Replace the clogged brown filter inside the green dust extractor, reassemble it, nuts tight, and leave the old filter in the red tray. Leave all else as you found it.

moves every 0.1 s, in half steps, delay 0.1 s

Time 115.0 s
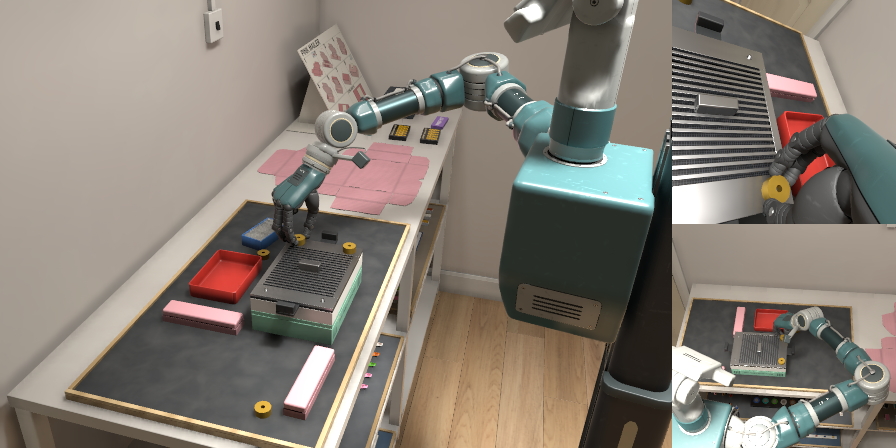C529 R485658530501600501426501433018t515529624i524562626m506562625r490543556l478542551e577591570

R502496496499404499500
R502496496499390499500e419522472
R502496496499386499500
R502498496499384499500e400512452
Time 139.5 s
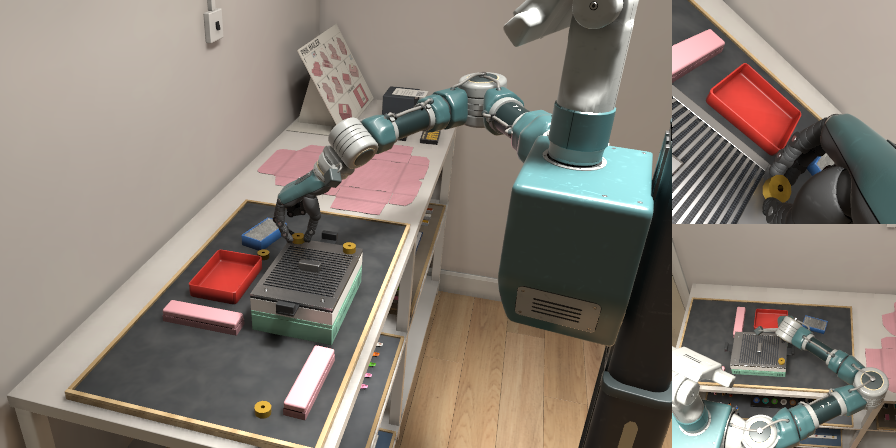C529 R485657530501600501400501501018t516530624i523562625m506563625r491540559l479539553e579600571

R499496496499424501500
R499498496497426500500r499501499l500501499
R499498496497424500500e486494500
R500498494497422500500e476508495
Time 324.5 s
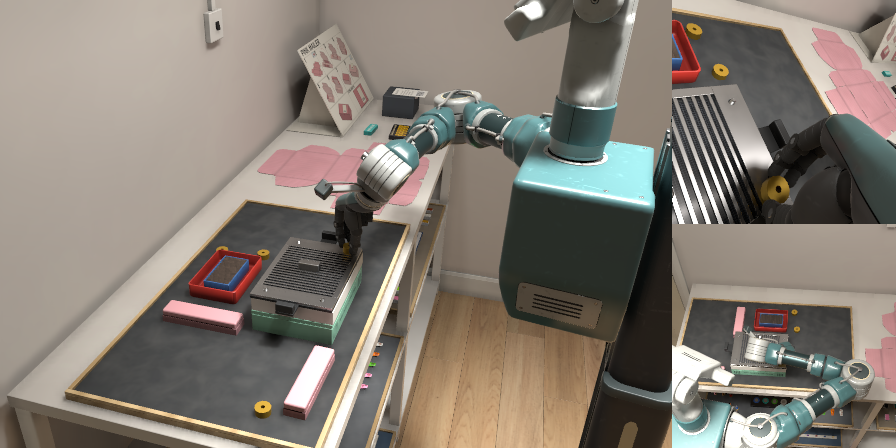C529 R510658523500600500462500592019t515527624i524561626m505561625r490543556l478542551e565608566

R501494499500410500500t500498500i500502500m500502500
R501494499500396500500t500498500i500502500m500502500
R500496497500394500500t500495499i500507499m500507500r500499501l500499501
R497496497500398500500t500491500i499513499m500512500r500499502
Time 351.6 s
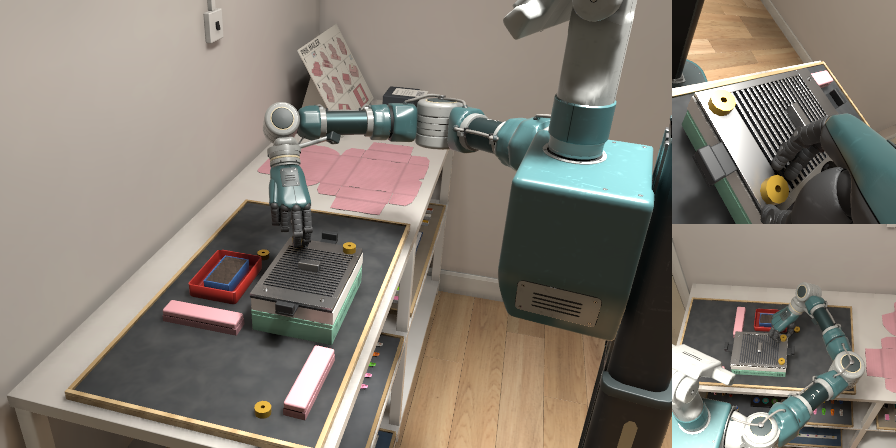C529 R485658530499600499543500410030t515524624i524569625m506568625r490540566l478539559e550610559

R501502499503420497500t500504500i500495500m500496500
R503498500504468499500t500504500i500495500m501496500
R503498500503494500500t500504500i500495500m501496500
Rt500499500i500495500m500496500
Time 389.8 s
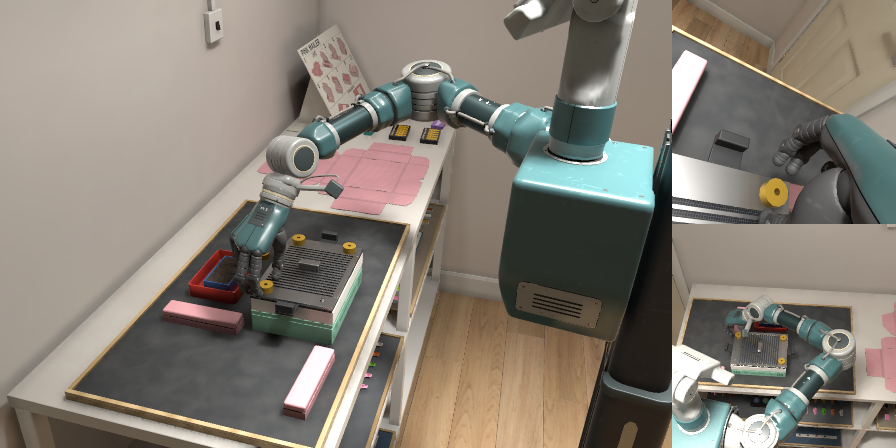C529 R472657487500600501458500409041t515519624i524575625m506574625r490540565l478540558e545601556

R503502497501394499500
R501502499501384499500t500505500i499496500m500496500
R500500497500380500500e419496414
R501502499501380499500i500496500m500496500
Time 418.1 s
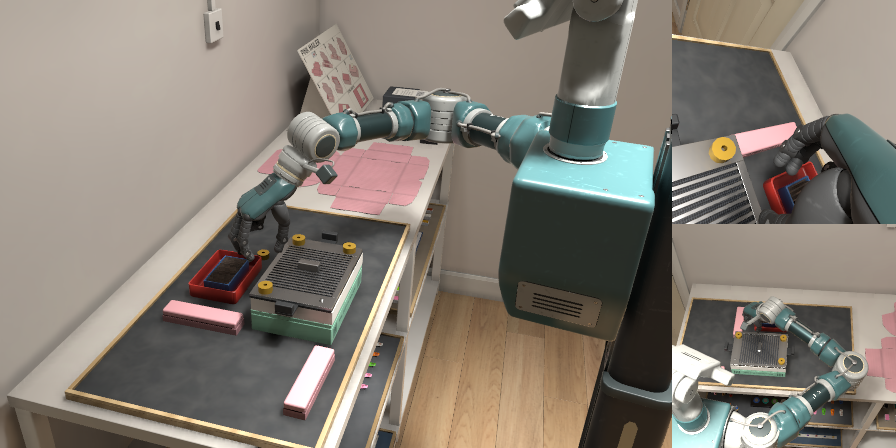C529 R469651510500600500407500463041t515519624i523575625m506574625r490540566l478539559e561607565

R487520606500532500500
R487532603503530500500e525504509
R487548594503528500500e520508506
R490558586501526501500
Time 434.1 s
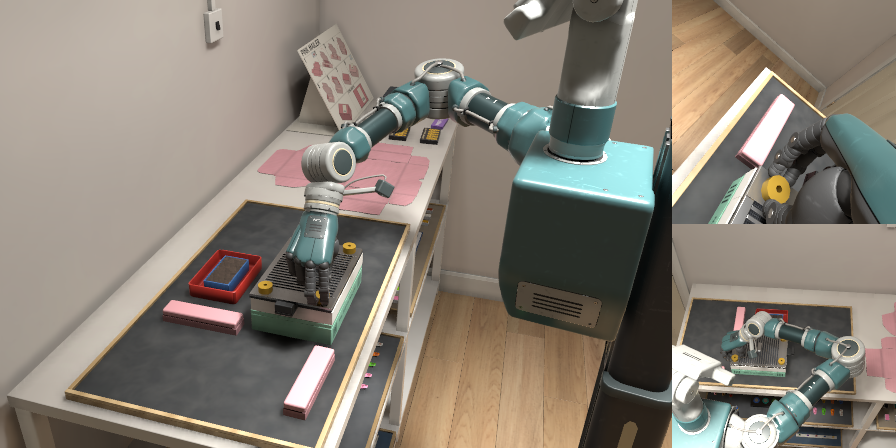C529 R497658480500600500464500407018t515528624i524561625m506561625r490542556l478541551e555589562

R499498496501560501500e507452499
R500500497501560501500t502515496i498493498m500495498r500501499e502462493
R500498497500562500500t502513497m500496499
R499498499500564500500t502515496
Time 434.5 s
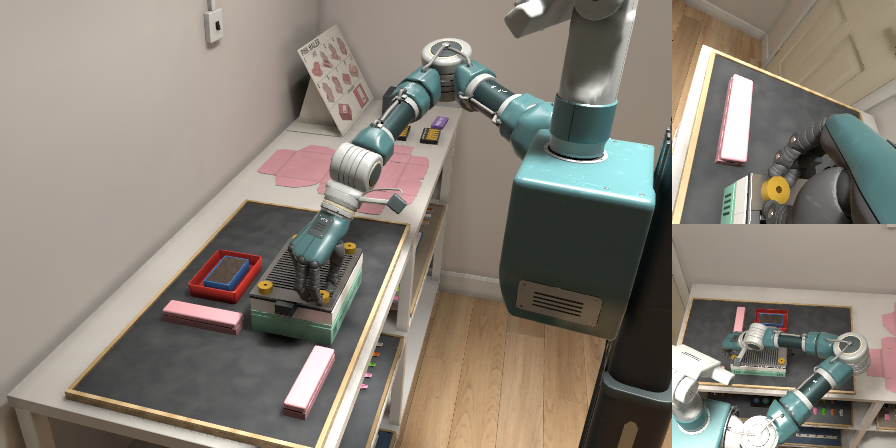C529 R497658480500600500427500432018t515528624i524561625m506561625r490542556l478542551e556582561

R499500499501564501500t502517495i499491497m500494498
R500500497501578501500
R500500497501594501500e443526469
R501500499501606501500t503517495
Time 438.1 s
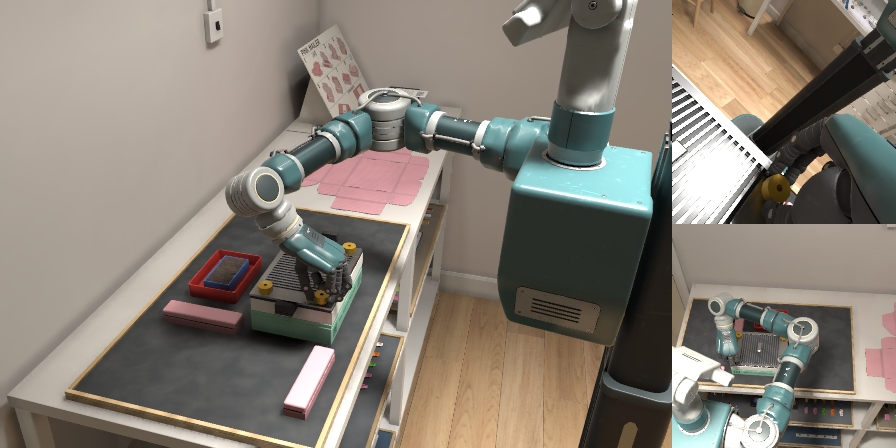C529 R497658480500600500600500493021t515527625i524564626m506563626r490541566l478539559e525599535

R500500497499550501500t502517495i499492497m500494496r500500497l501500497
R501498499500596503500t502518495i499491497m500492497e542506556
R501498499501616501500t502514497i499492498m500494498r500500497
R503498497500618500500t504516496i498491498m500494498r500500497l500500498e570498574
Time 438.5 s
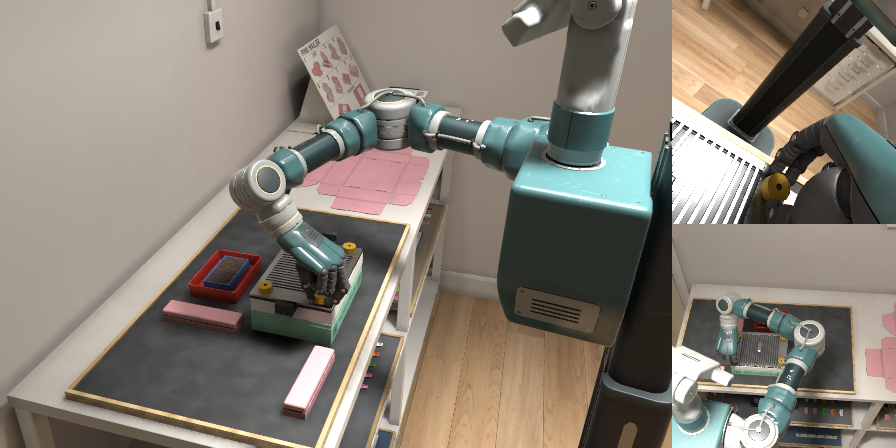C529 R497658480500600500591500458018t514529624i524563625m506562625r490541564l479539557e530600542

R503498497499620501500t504517495m500493497l500500498
R504498496500618503500t505517495r500500497l500501498e582486566
R503498494499610501500l500501498
R503498494499600501500r500500497l500501498e558456536
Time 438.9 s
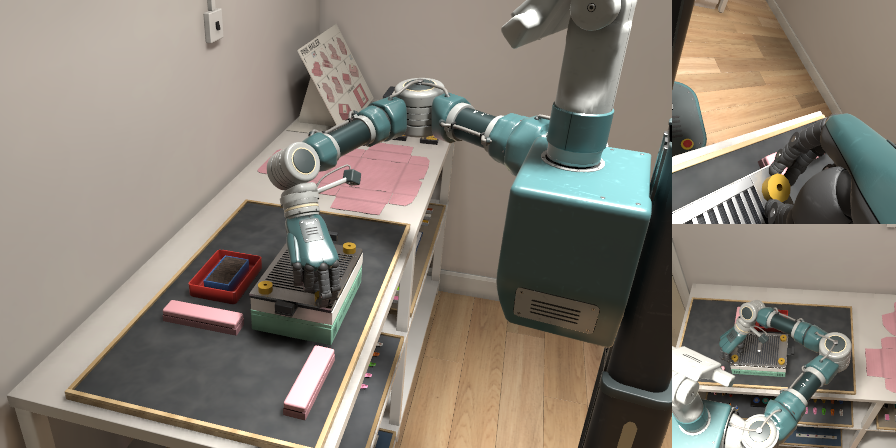C529 R497658480500600501514501401018t513529624i524562626m506562625r491540560l479540554e549597559

R503496494499588501500
R502496493500574500500t505517495r499501498l500501498e529444511
R500496494500564500500
R500496494501560501500
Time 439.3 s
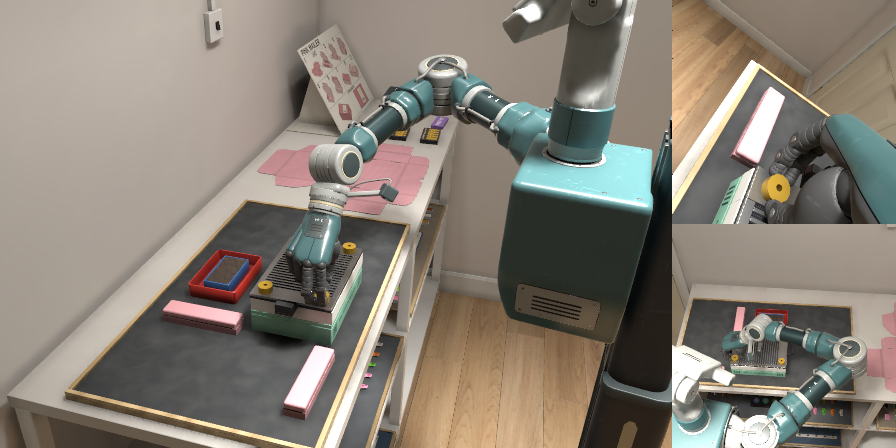C529 R497658480501600500454501411018t514529624i524562626m506562625r490541557l478541552e556586562

R500496494501560501500t505518495i499491497r500501499e503460494
R502498496500560503500
R502498496500560503500
R500496494501562501500
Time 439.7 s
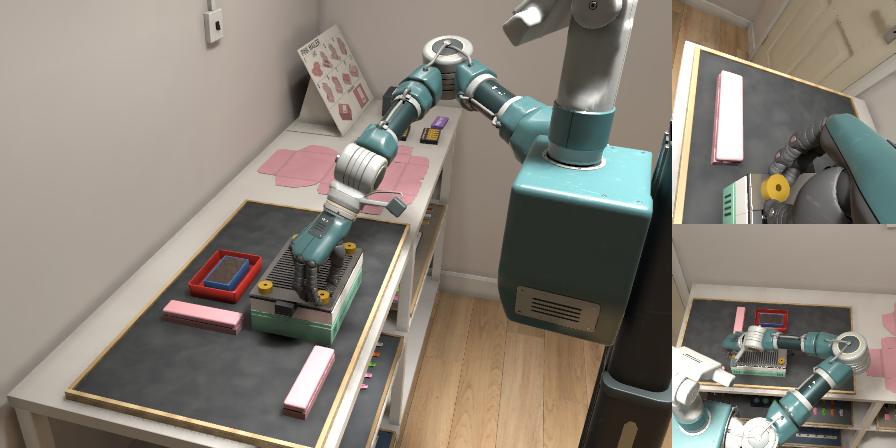C529 R497658480500600500420500440018t514529624i524562626m506561625r490542557l478542551e556583561

R500496494501572501500
R500498494501586501500e448518472
R502498496500598503500
R502498493501610501500e411512435
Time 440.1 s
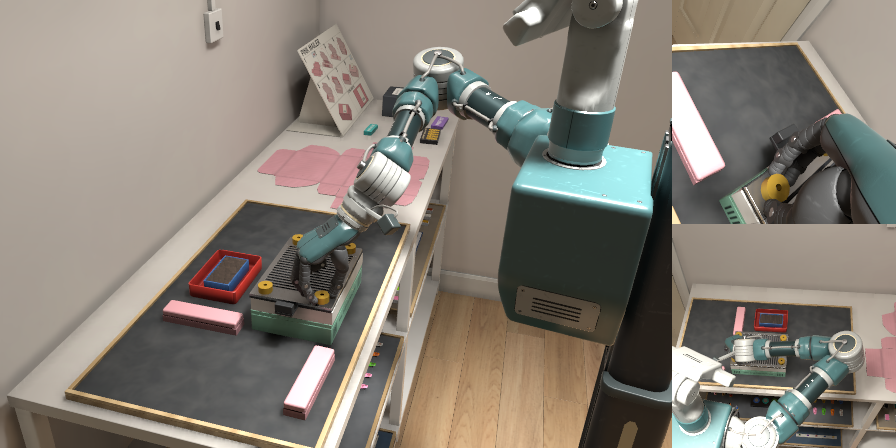C529 R497658481501600500400501494018t514529624i524562626m506561625r490542557l478542551e546588556

R502498493501606501500
R502498493503574503500t506518495i498491497r500501499
R500498494503536503500t505512497i498494498m500496498
R500496494503502500500t501503500i500499500m500499500r499500500
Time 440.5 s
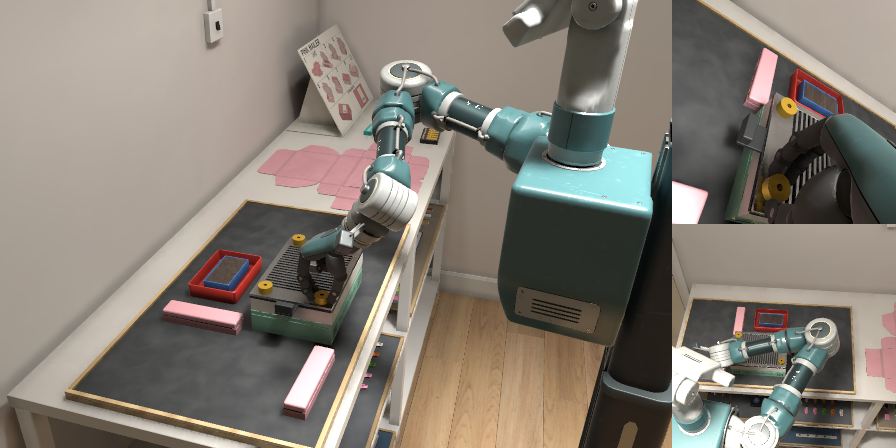C529 R497658480500600500416500555018t514529624i524562626m506562625r490542556l478542551e533590545

R499494496501468499500t500499500i500501500m500501500r500499500e521486516
R499494496500426500500t500498500i500501500
R499492496500398500500t500498500i500502500m500501500e586482570
R501494499501392501500t500498500i500503500m500502500e591482568
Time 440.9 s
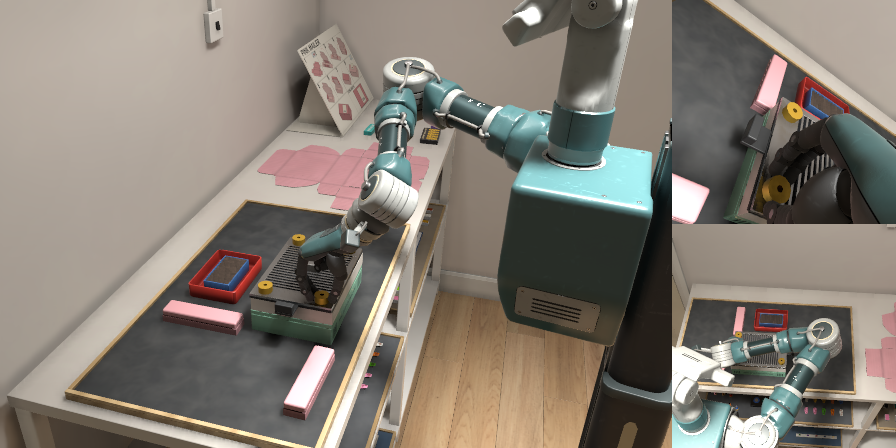C529 R497658480501600500403501523022t514526625i524564626m506564625r490542556l478542551e544587554

R499496499501396501500t500494500i500507500m500507500r500499502l500499501
R497498497500412500500t501492500i500509500m500510500r500499504l501497503e554470528
R499500496500428500500t501494500l501498505
R502500496500436500500t501498500r500499506
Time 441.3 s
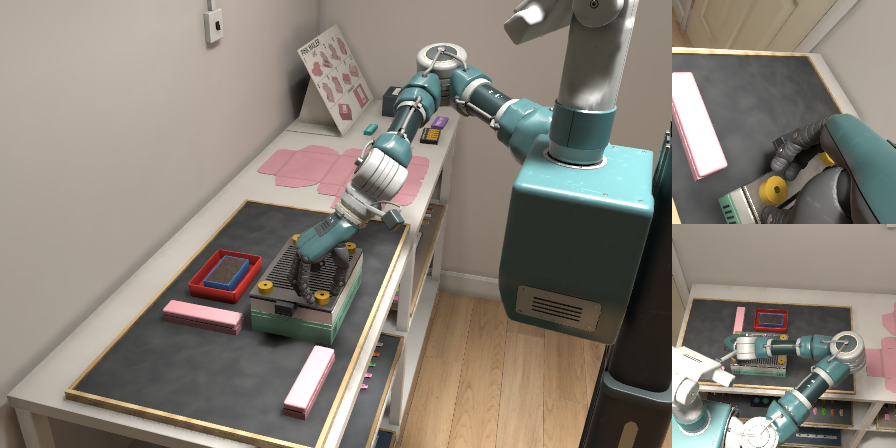C529 R497657480500600501409501460034t514521625i524570626m506570625r490541558l478540552e554583560

R503500497499438499500
R500498497500440500500r500500504l500500502
R500498497500442500500r500500502e500536508
R503500494500444500500r500500502l500500502e500578517
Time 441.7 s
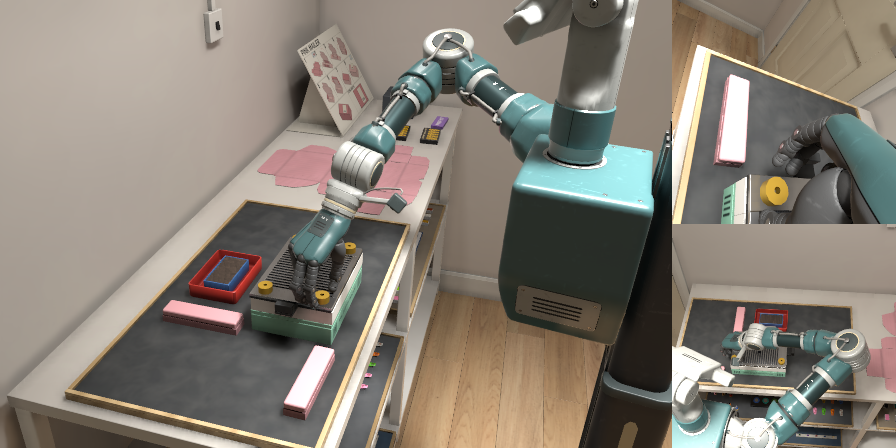C529 R497657480500600500437500423040t515519625i524574626m506574625r490540564l479539557e556578560

R506500497500442500500e494592511
R504500499500426500500l500500502e480602499
R504502499500406500500
R501502499500392500500
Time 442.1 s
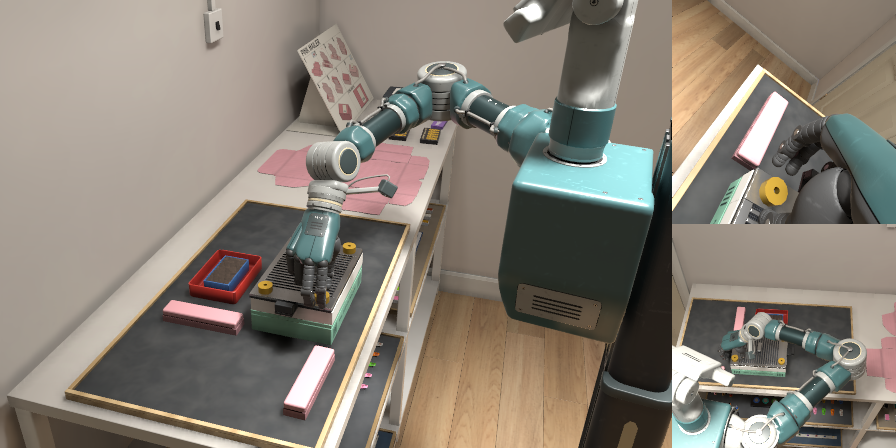C529 R497657480500600501487501401040t515519625i524574626m506574625r490540566l478539559e551600560

R500500497500384500500
R500502497501380499500t500506500i499493500m500495500
R501502499501380499500e419504426
R501502499503380500500t500506500i500493500m500495500
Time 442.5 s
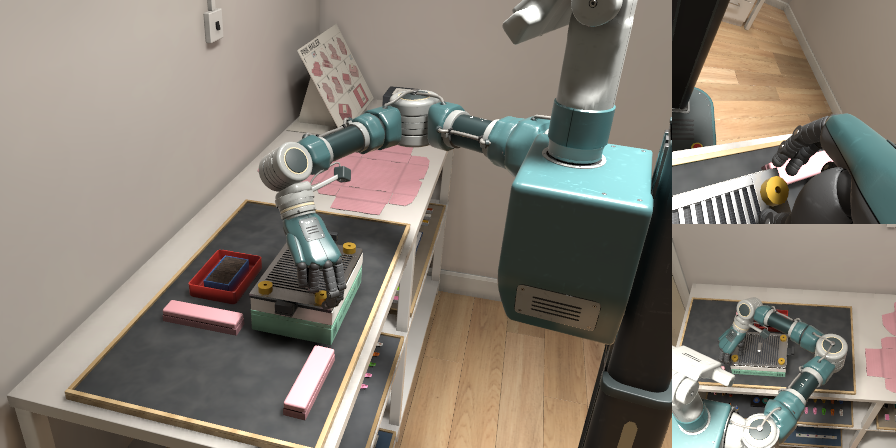C529 R497657480500600499567500426034t515522625i524571626m506572625r490540566l478539560e535605547

R500504500503380500500t500506500i500493500m500495500e436476426
R499504499503408500500t500505500i500493500m500495500e452462441
R499500499504456502500t500503500i500493500m500495500
R500500500504488502500t499500499i500498499m500495500
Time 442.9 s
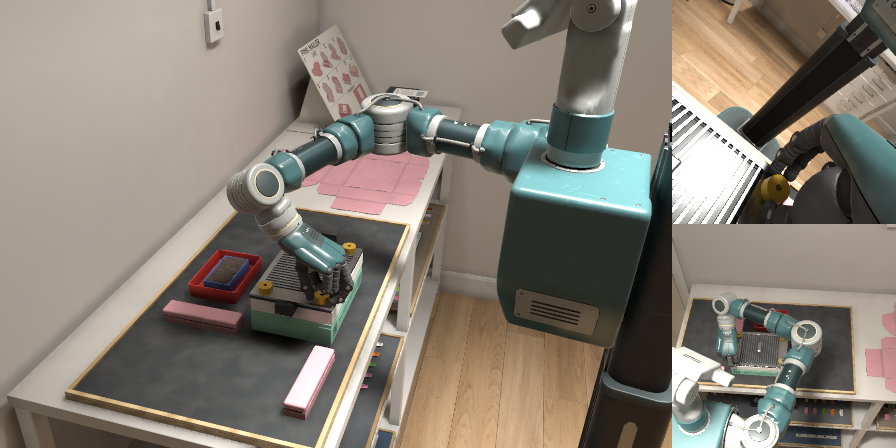C529 R497658480501600499599499487023t516527625i524564626m506566625r490540566l478539560e526601537

Rm500495500
Rm500495500
Rt500507499i499494499m500498499
Rt501513497i499491498m500496497r500501498l501500498
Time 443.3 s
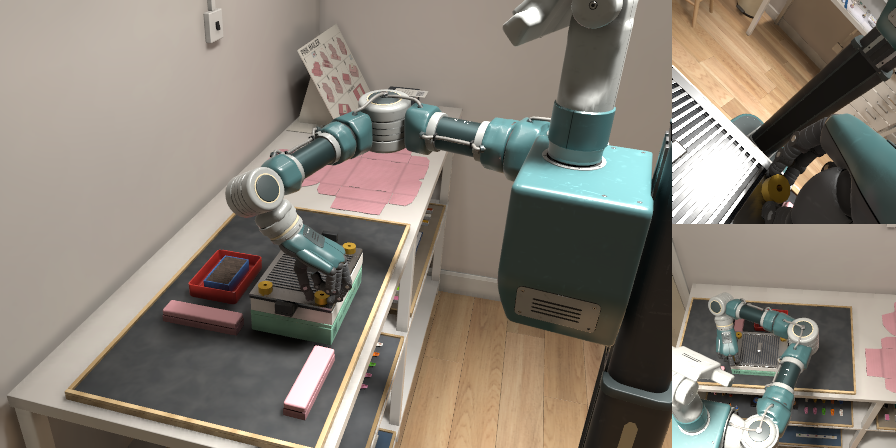C529 R497658480500600500600500493021t515527624i524563626m506562626r490540566l478539560e525600535

Rt502519495i498489497m500493496r500500497
R500500497499534501500i498488496m500492496l501501497
R501498499500584503500r500500497
R503498497500612503500t501513497i498490497m499494498r500500497l501500498
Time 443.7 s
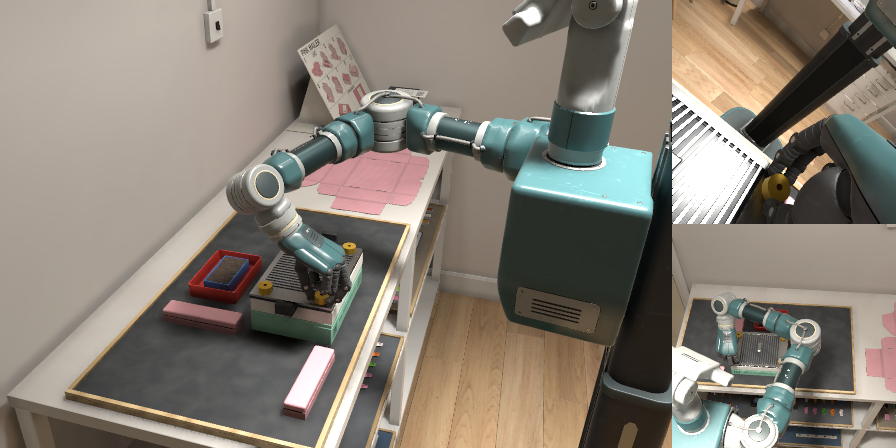C529 R497658480499600500593501464018t514529624i524562626m507562625r490540563l479540557e529601541

R502498496500618500500t503513497r500500497l500500498e564490571
R502498496500620500500r500500497l500500498
R502498496499620501500l500500498e581486569
R502498496499612501500t504516495m500494497r500501497l500501498
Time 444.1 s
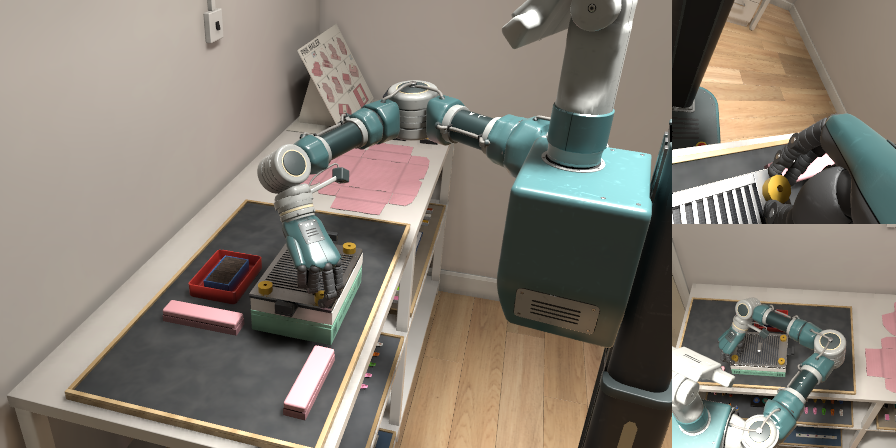C529 R497658480500600501541501409018t514528624i524561626m506562625r491540560l479540554e540600552

R500498494499602501500t504518495i498490497m500493497l500501498e563462540
R500496494500592503500l500501498
R500496494500578503500r499501499e536446515
R499498496499566501500l500501499
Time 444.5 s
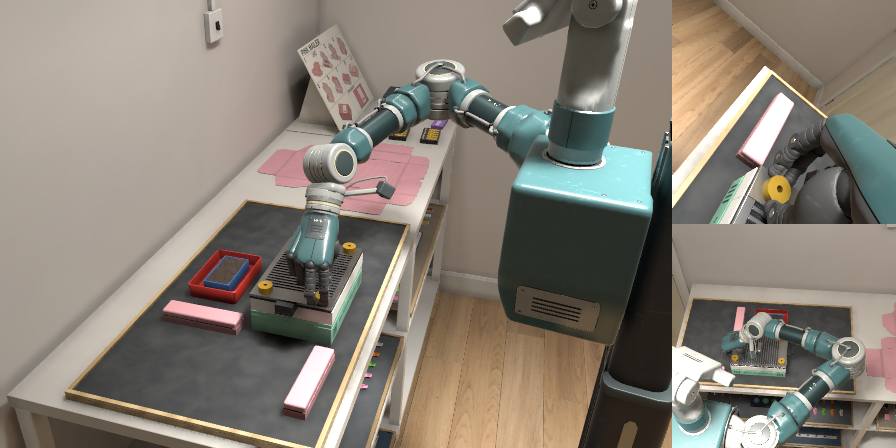C529 R497658480500600501462500407018t514528624i524561626m506561625r490541557l479541552e555590562

R497496497500560500500
R499496499500560500500t505519494r500501499e504458496
R499498499501562501500
R499498499501562501500
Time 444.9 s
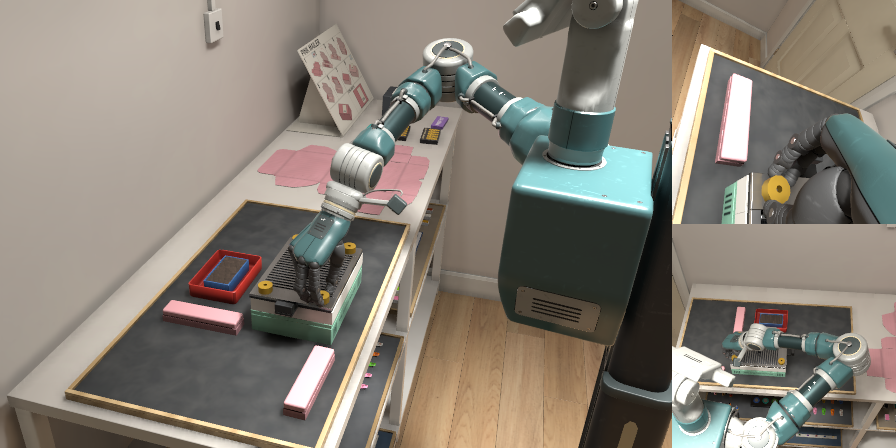C529 R497658480500600501426501433018t515528624i524561626m506561625r490542556l478542551e556582561

R499496499500564500500
R499498499500572500500
R500498497500584503500e457520478
R500498497500596503500
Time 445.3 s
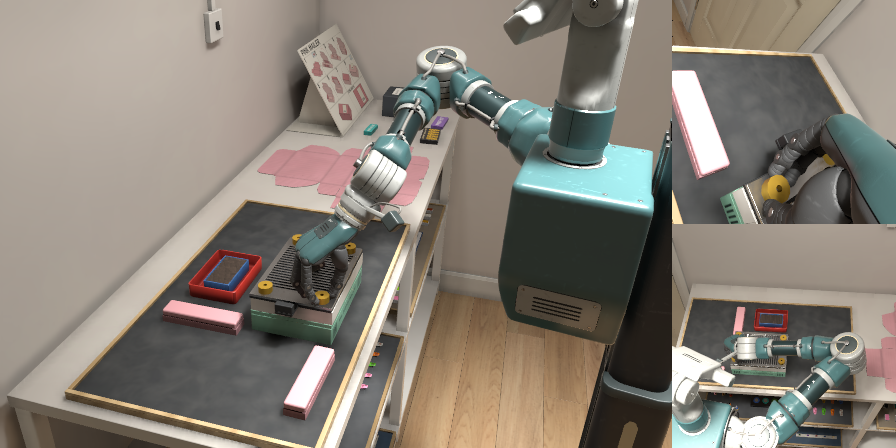C529 R497658480500600500402500481018t515528624i524561626m506561625r490542556l478542551e551587559

R502500496500608500500e414514438
R502500496500610500500
R502500496503582500500
R502500496503546500500t504514496i498492497m500495498r500501500e463504464
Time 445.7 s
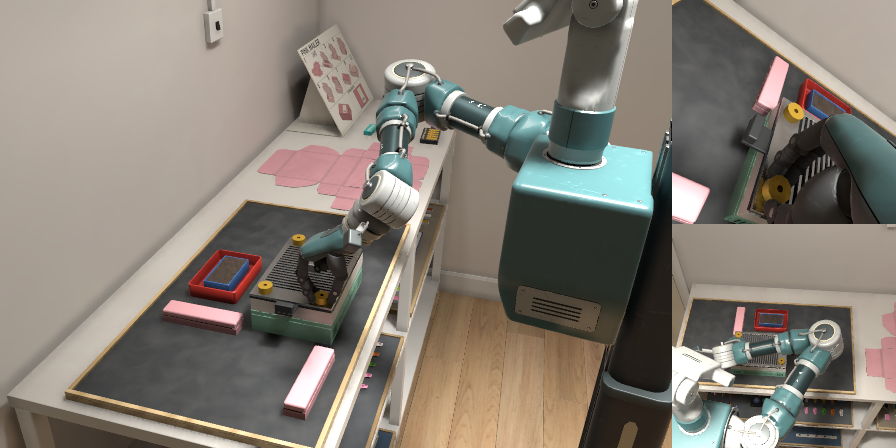C529 R497658480499600500414500551017t514529624i524561626m506562625r490542556l478542551e534591546

R503498497501510499500t502504499i500497499m500498499
R500496497501478499500t501499500i500501500m500501500r500499500
R500494497501434499500t501499500i500501500r500499500
R500492497501400499500t500499500i500502500m500502500e584482572
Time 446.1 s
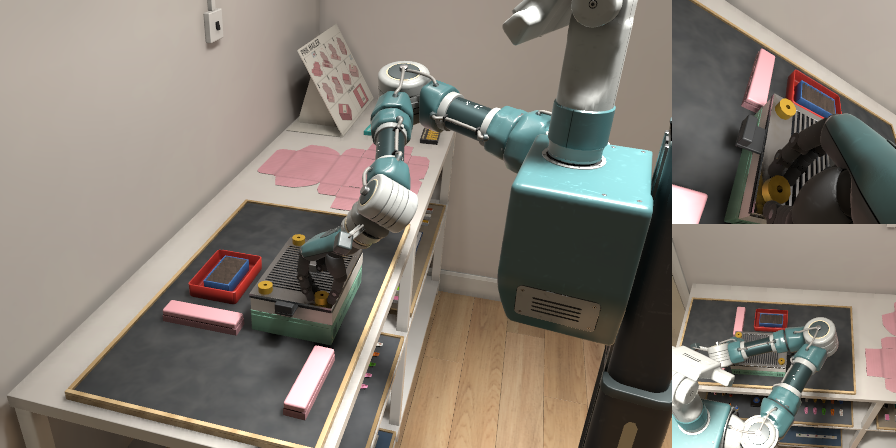C529 R497658480500600500410500544021t514527624i524562626m505563625r490542556l478542551e534590546

R501494499501392499500t500498500i500503500m500502500e594482573
R500498500500396497500t500495500i500507500m500505500r500500501l500499501
R499500499499408499500t500491500i500512500m500510500r500498503l500500503e560468529
R499500496499424499500t500494500i500509500r500499506l500499504
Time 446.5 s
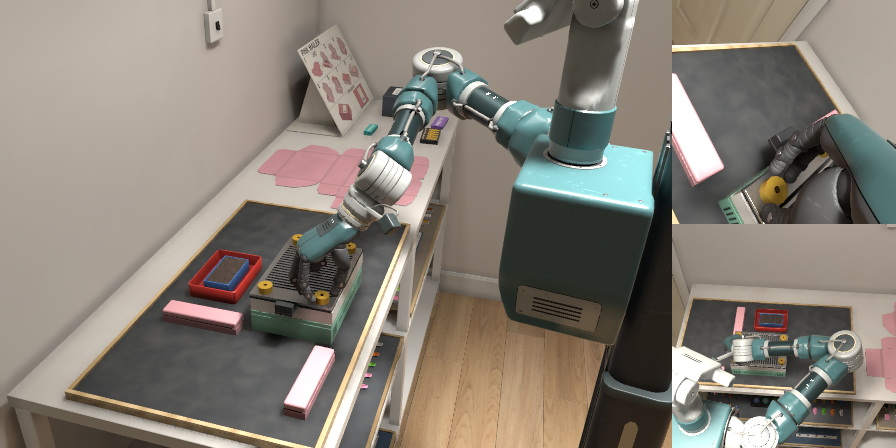C529 R497657480500600501408501462032t515522625i524569626m506569625r490541557l478541552e554584560

R502500496500436500500t500497500m501505500l501497504
R503500497500440500500m501502500r500500503l501498504
R501500499499440499500r500500502l501499504
R500500497499442499500r500500502e501526507
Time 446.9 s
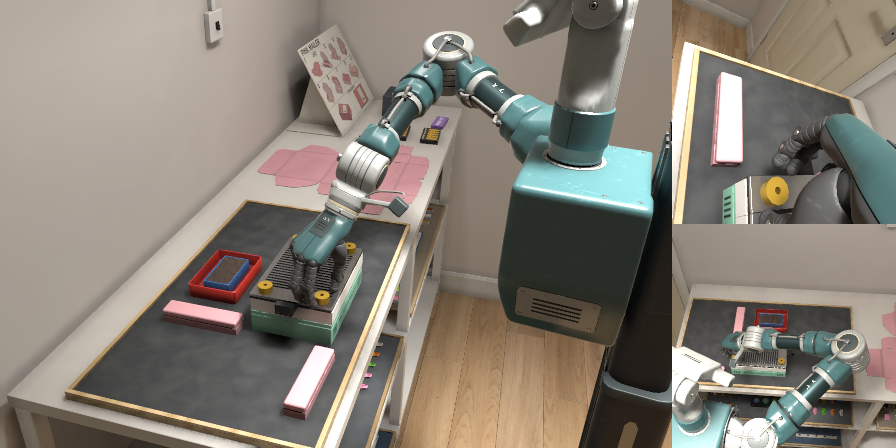C529 R497657480500600501435501424041t514519624i524574626m506574625r490540563l479539558e556579560

R502498496499442501500r500500502e501570516
R504500496500440500500r500500502l500500501e498588516
R503500497500428500500r500500502e482604501
R503502497500408500500e460592480
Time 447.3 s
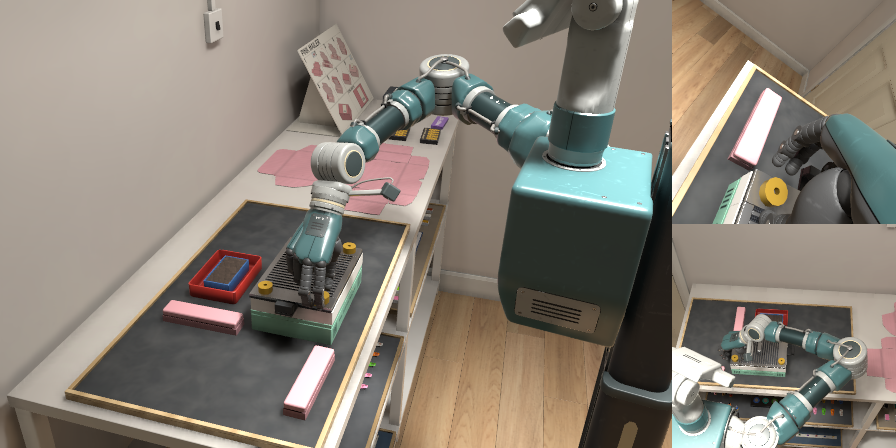C529 R497657480500600501469501405041t514519624i524574626m507574625r490540565l479539559e555590562

R503502500500392500500
R501502499500384500500
R500500497501382499500t501506500i500492499m500495500e420514435
R500502497503380500500
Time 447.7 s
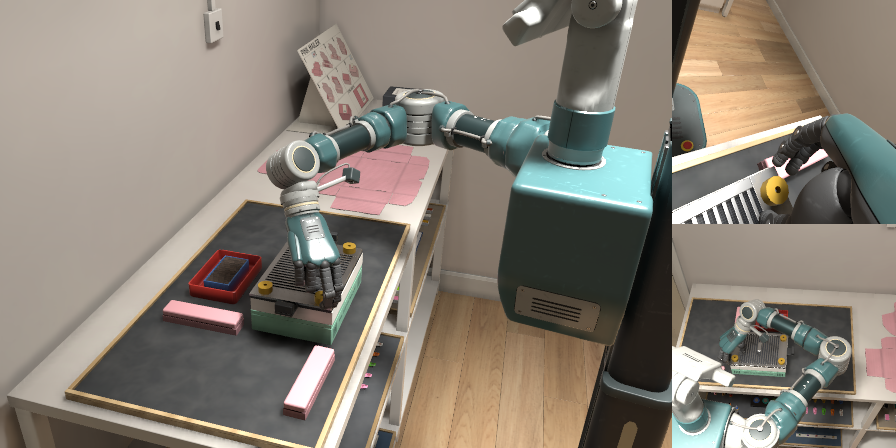C529 R497657480500600500557500418038t515520625i524573626m507574625r490540566l479539560e539605551

R500502500503380500500m500495500e426492424
R500504500503380500500t500505500i499495500m500495500e434482425
R500504500503402500500t500504500i499496500m500495500e449464438
R501502499503450500500t500505500i500496500m500495500
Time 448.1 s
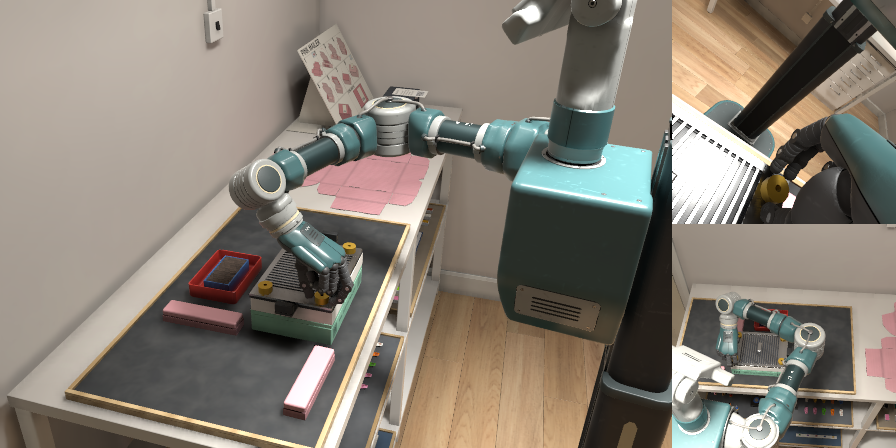C529 R497658480500600499599500487024t515526625i524564625m507567625r490540566l479539560e526602537

Rt500505500i500495500m500495500
R500500500t499500500i500501500m500495500
Ri500501500m500495500
R501500499501522501500t500506498i500497499m500499499
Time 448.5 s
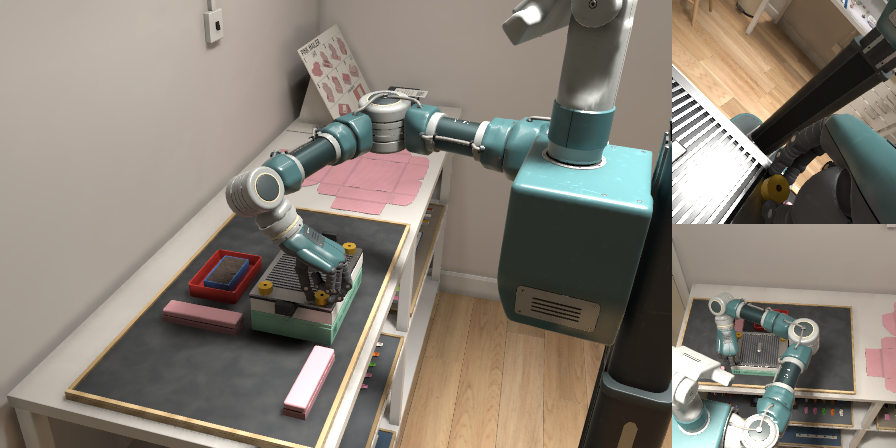C529 R497658480500600500600500493021t515527625i524564626m507563626r490540566l479539560e525600536

R500500500501568501500t501513497i499493499m500496498r500500498l500500498e529502539
R500500500501604501500t502516496i499492498m499495497r500500497
R501498499501618501500t503517496i498492498m499493497l501500497
R503498497499620501500t504517495i498491497m499491496r500500497
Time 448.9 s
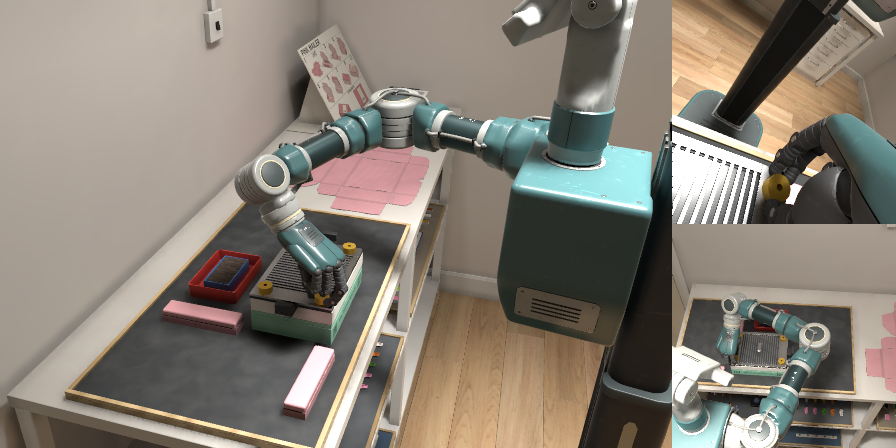C529 R497658480500600501574501433018t513529624i524562626m506563625r490540563l479539557e535602547

R503498497499622501500t504518495i498490497r500500497l501501497e581484572
R502498496499616501500
R502498496499606501500r500500497l500500498e567462544
R502498496499598501500l500500498e554450531
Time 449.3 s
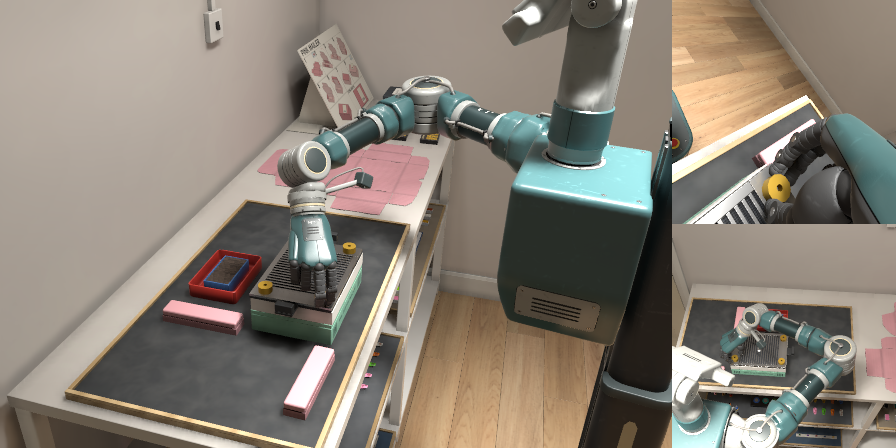C529 R497658480500600501498501400018t514529624i524562626m506562625r491540560l479540555e551597560

R500498494500584503500r500501497l500500498
R500498494500570503500e525454509
R499498496499564501500t504518494r499501498l500501498e514450500
R497498497500562500500
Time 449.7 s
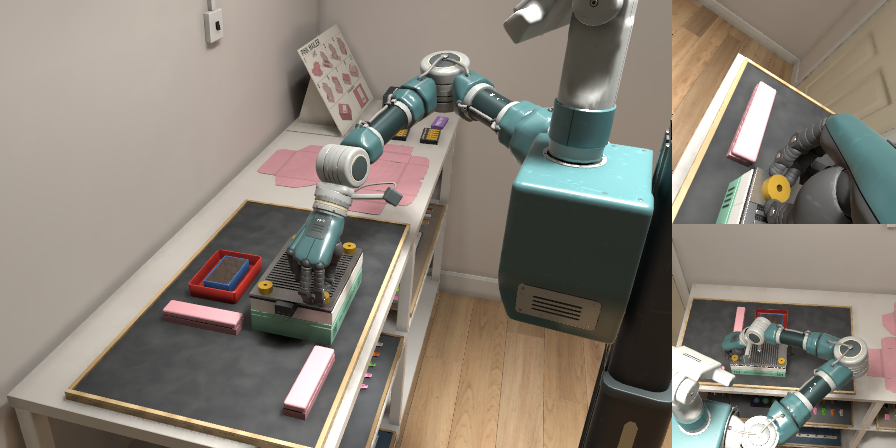C529 R497658480500600501450501414018t514529625i524562626m506562625r491541558l479540553e556589562

R500498497501562501500e502476496
R500498497501562501500m500494497r500501499l500501499
R499496499499562501500
R499498499499568501500
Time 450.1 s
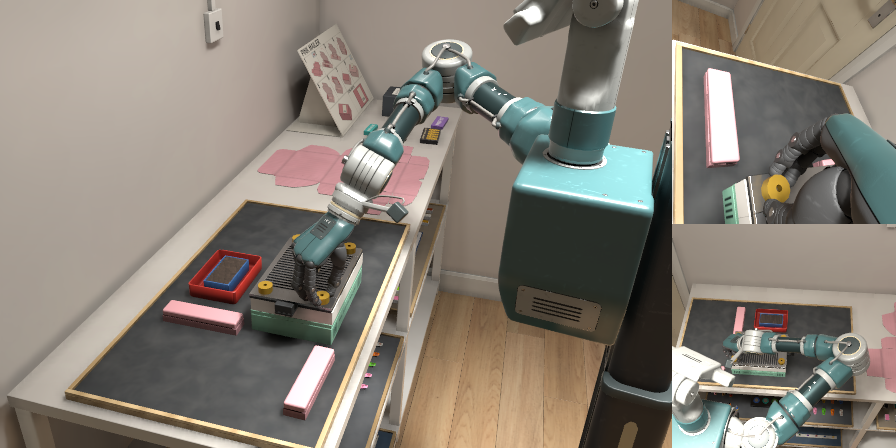C529 R497658480500600500414500450018t515529624i524562626m506561625r490542556l478541551e556585562

R500498497501582501500e460520480
R500498497501596501500
R500498497501606501500e417514441
R500500497501612501500
